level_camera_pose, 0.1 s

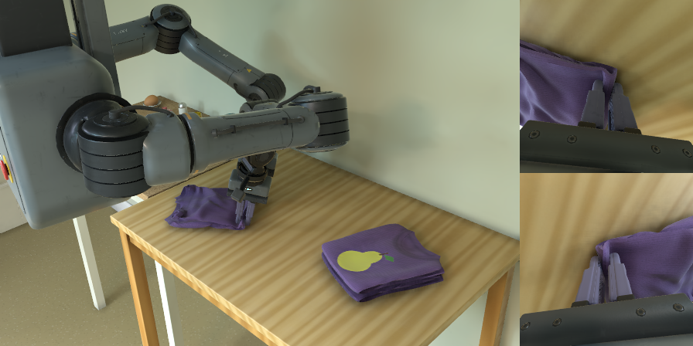R -80 757 1179, -21 97 13, -97 -22 13, 12. L -65 757 1285, -24 97 -7, 97 22 -13, 12. Base. Camera 777, -3 47 88, 100 5 0
R480689545479597513403478513012 L484689571476597493597522487012 B500500500

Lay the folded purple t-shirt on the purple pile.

R479690545479597513403478513008 L483690571477597493597522487008
